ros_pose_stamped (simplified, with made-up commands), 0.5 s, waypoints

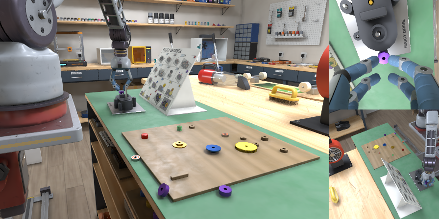R 562 563 82, 0 9 -100, -96 26 3, 14, tips 18 -15 146, 18 15 146, -18 14 147, -18 -15 147. Base. Camera 288 -566 289, 39 88 -27, 91 -41 0
pose: {position: {x: 0.5619, y: 0.5633, z: 0.0824}, orientation: {x: -0.605, y: 0.795, z: 0.036, w: 0.026}}
gripper: {position: 0.0139}
thumb: {thumb_x: 0.0184, thumb_y: -0.0154, thumb_z: 0.1461}
index: {index_x: 0.0184, index_y: 0.0145, index_z: 0.1464}
middle: {middle_x: -0.0184, middle_y: 0.0144, middle_z: 0.1467}
ring: {ring_x: -0.0184, ring_y: -0.0150, ring_z: 0.1466}
base: {forward: 0.0000, left: 0.0000, turn_left: 0.000}

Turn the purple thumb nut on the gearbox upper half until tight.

pose: {position: {x: 0.5514, y: 0.5636, z: 0.0797}, orientation: {x: -0.820, y: 0.571, z: 0.044, w: 0.012}}
gripper: {position: 0.0137}
thumb: {thumb_x: 0.0184, thumb_y: -0.0156, thumb_z: 0.1462}
index: {index_x: 0.0184, index_y: 0.0148, index_z: 0.1465}
middle: {middle_x: -0.0184, middle_y: 0.0146, middle_z: 0.1466}
ring: {ring_x: -0.0184, ring_y: -0.0154, ring_z: 0.1461}
base: {forward: 0.0000, left: 0.0006, turn_left: 0.000}
